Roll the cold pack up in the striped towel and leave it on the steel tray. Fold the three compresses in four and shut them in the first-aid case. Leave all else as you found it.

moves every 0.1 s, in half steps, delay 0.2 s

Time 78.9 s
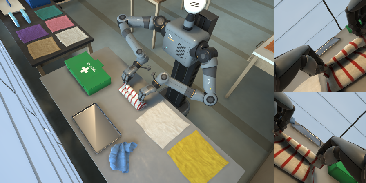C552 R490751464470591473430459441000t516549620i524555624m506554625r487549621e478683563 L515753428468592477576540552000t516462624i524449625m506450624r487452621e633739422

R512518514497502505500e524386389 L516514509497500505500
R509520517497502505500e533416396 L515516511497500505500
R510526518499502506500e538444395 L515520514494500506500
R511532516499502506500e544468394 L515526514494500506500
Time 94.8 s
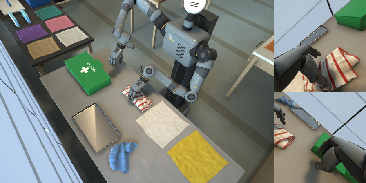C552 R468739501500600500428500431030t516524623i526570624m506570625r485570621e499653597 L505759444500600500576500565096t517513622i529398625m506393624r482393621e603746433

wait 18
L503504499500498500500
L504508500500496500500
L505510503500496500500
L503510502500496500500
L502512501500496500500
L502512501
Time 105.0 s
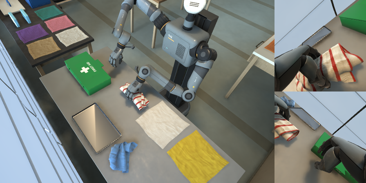C552 R468739501500600500428500431030t516524623i526570624m506570625r485570621e499652597 L496756437500600500573500568070t517507623i527420625m506421625r485421621e596742433

hold
hold
L502498501
hold
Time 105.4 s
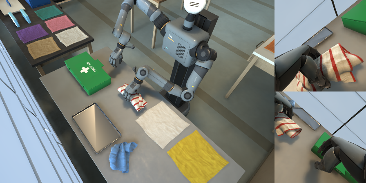C552 R468739501500600500428500431030t516524623i526570624m506570625r485570621e499652597 L494755436499600500573500568070t517507623i527420625m506421625r485421621e594742432

hold
B502500500
B512500500
B527500500
B541500499
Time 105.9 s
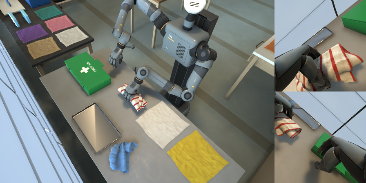C552 R468739500500600500428500431030t516524623i526570624m506570625r485570621e498652596 L494755436499600500573501568070t517507623i527420625m506421625r485421621e593742431

B549500499
B549500499
B540500500
B525500500
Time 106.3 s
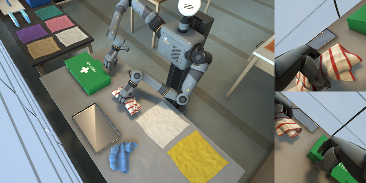C552 R453739489500600500428500431030t516524623i526570624m506570625r485570621e483652584 L480756424499600500573500568070t517507623i527420625m506421625r485421621e578742419

B510500500
hold
hold
hold
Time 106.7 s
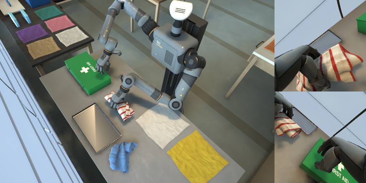C552 R446739483501600500428500431030t516524623i526570624m506570625r485570621e477652580 L472756418500600500573500568070t517507623i527420625m506421625r485421621e573742415

hold
hold
hold
R503498502
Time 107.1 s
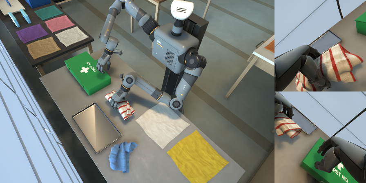C552 R447739483500600500428500431030t516524623i526570624m506570625r485570621e477652580 L473755419499600500573500568070t517507623i527420625m506421625r485421621e573742415

hold
hold
L492498493
L485498486
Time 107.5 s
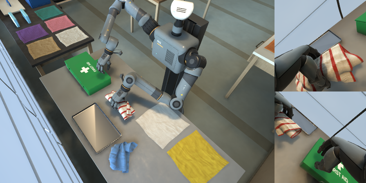C552 R447739483500600500428500431030t516524623i526570624m506570625r485570621e477652580 L473755419499600500573500568070t517507623i527420625m506421625r485421621e573742415

L473498475500502500500
L461498463500504500500
L450498455
L447498452500504500500
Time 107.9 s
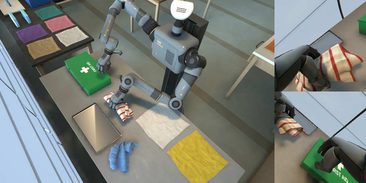C552 R447739483500600500428500431030t516524623i526570624m506570625r485570621e477652580 L468755414499600500574500567070t517507623i527420625m506421625r485421621e569739414

L447498452
L448496454497504501500
L450496455499504502500
L452498456500504500500
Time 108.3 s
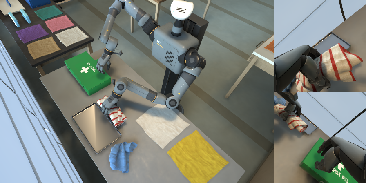C552 R447739483500600500428500431030t516524623i526570624m506570625r485570621e477652580 L457756404500600501575500566070t517507623i527420625m506421625r485421621e561733412

L452498456
L451498457499504502500
L452504460
L456510460
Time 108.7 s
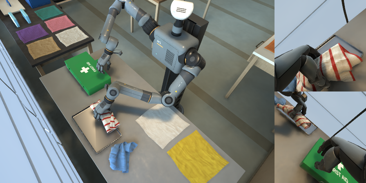C552 R447739483500600500428500431030t516524623i526570624m506570625r485570621e477652580 L446756394501600501577499564070t517507623i527420625m506421625r485421621e553725412

L460520465
L465528468
L474526478
L485516486
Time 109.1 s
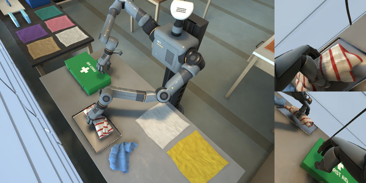C552 R447739483500600500428500431030t516524623i526570624m506570625r485570621e477652580 L437759386500600501578500563070t517507623i527420625m506421625r485421621e544718416

L493506496
hold
hold
hold
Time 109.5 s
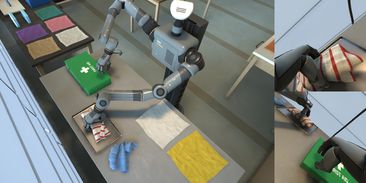C552 R447739483500600500428500431030t516524623i526570624m506570625r485570621e477652580 L434763383500600500578500563070t517507623i527420625m506421625r485421621e542716418

hold
hold
L503496499
hold
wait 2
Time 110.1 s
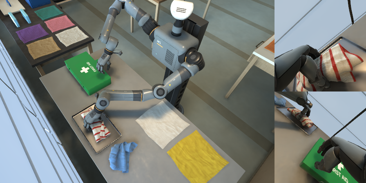C552 R447739483500600500428500431030t516524623i526570624m506570625r485570621e477652580 L434763383499600500578500563070t517507623i527420625m506421625r485421621e542716417

L501500503
L501504503
L500508500
L500510500
L499508502501502498500
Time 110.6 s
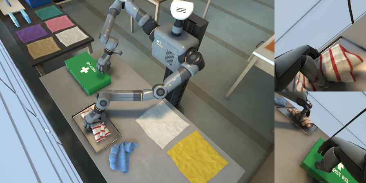C552 R447739483500600500428500431030t516524623i526570624m506570625r485570621e477652580 L434764383500600500578500563070t517507623i527420625m506421625r485421621e542716418

L500508500
L500508500
L500508500
L500508500
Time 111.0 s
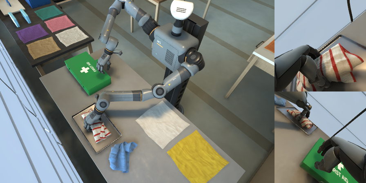C552 R447739483500600500428500431030t516524623i526570624m506570625r485570621e477652580 L434767384500600501578499562070t517507623i527420625m506421625r485421621e541716419

L500508500
L500508500
L502510501
L502498501
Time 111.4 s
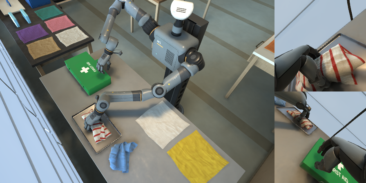C552 R447739483500600500428500431030t516524623i526570624m506570625r485570621e477652580 L433768383500600500578500562070t517507623i527421625m506421625r485421621e541716420

hold
hold
L500498500
hold
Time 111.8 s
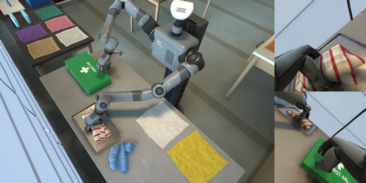C552 R447739483500600500428500431030t516524623i526570624m506570625r485570621e477652580 L434768383500600500578499562070t517507623i527420625m506421625r485421621e541716420

hold
L502500501r500504499
L503500502t501477503i499508500m500501500r500497501
L505498503t500494502i501488502m500485501r499486501
